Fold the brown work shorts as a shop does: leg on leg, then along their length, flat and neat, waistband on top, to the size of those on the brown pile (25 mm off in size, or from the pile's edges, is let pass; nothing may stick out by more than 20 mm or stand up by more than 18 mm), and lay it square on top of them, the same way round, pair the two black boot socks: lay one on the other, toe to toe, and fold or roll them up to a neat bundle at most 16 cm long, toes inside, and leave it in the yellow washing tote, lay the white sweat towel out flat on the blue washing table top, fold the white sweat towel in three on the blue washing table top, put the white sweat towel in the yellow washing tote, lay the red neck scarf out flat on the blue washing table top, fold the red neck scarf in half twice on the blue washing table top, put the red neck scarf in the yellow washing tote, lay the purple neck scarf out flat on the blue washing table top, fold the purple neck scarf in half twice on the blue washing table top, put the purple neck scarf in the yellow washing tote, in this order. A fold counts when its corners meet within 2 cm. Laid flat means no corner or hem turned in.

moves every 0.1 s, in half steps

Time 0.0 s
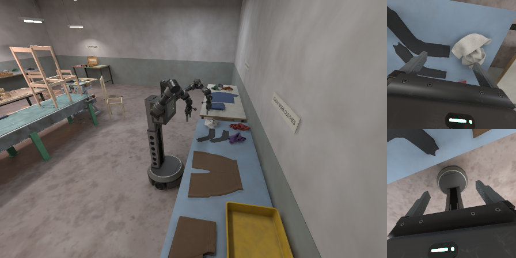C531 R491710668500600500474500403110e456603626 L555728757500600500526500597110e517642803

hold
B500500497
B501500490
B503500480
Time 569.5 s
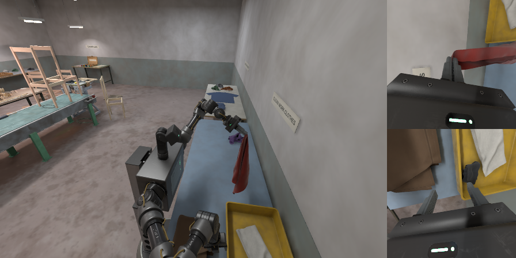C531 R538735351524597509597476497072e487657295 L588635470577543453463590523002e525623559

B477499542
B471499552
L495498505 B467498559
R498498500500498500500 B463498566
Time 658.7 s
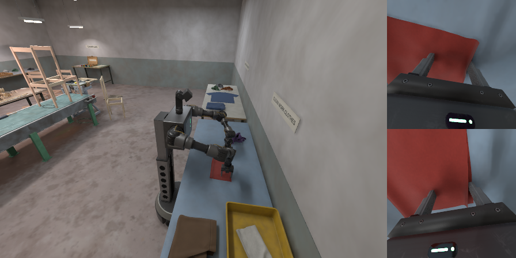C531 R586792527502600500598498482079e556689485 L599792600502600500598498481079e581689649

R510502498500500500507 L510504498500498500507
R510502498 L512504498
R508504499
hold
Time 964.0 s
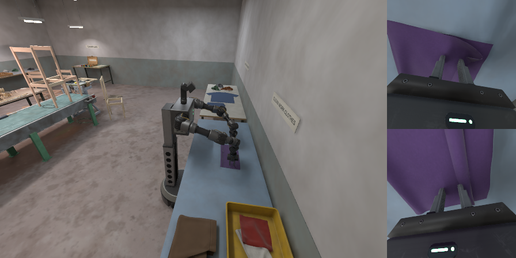C531 R608792567503600500598497482031e563689538 L621792642503600499598497482031e587690682

R508506497 L508504499
R508506497498500500507 L508504499500500502507
R508504499 L510506498
R506504499500500502500 L508506499
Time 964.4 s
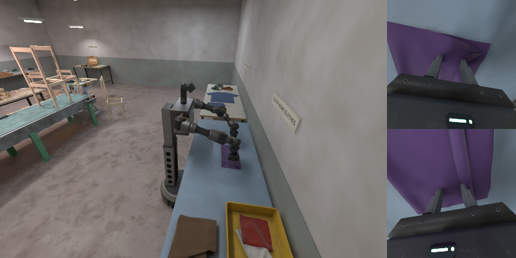C531 R609792567503600499598497482043e564689540 L623792642502600499598498482044e586690680

R504506497
hold
hold
R502506498500500500506 L502504500500500500506
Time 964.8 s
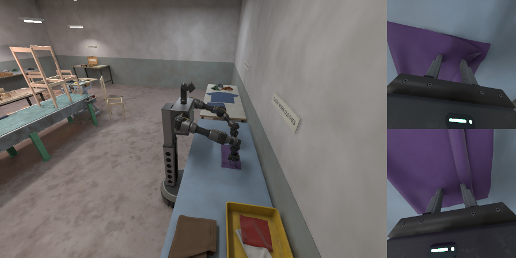C531 R609792567503600500598498482043e564689540 L623792642502600499598498482044e586690680

R504506497498500500500 L504506499500502498500
R506506497498500500513 L506506499501502496513
R508506499 L508506499
R508506497500500500507 L508506499500500498507
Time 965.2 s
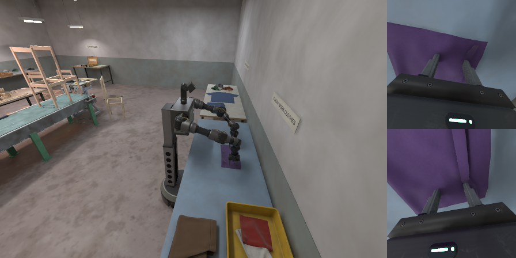C531 R611792567503600499598497482062e564689541 L624792641503600500598497481062e586690679

R510506496 L510506498
R510506496498500500507 L510506498500500500506
R510506496 L512506498
R508504499500500500507 L512506498500500500507
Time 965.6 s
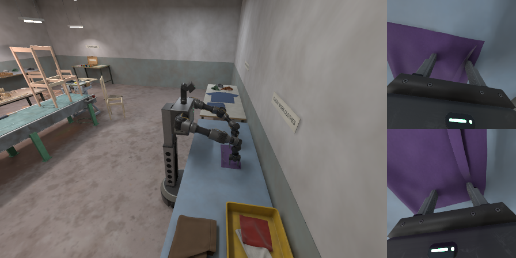C531 R612792566502600499598498482076e565689543 L626792641502600500598498482076e586691677

R510504496 L512504498
R510506496500500500507 L510506498500500498507
R512504496 L510506498
R510504498500500498507 L508506499500500500507
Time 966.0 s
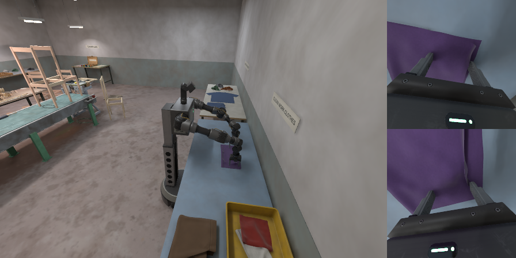C531 R614792566501600500598499482090e565690545 L628792641502600499598498482090e585691675

R512504498500500498500 L510506498
R510506498500500500506 L510506498502500498506
R510506498 L510504498
R510504498498500498497 L510506498
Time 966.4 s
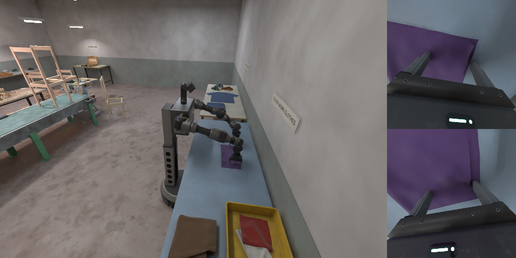C531 R615792565501600500598499482098e565690548 L629792641502600500598498482098e584692672

hold
R504504499500500498490
R504506497
R504504497500500498509
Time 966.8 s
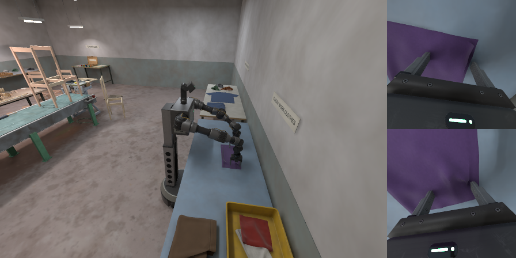C531 R616792565501600500598499482088e565691548 L630792641502600500598498482098e584692671

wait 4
R502506500
hold
hold
R502502500 L504502499500500500500
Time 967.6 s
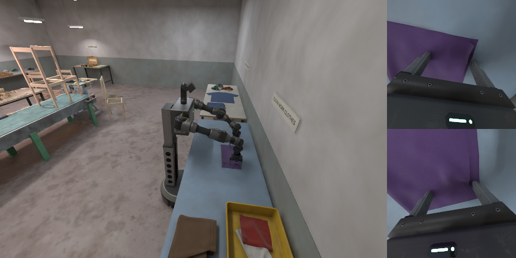C531 R616792565501600499598499482097e565691548 L630792641502600500598498482098e584692671

R502498500 L504498499
R502488500500500500500 L502488500
R500478500 L502478500
R500470500500496500500 L500472500498496500500
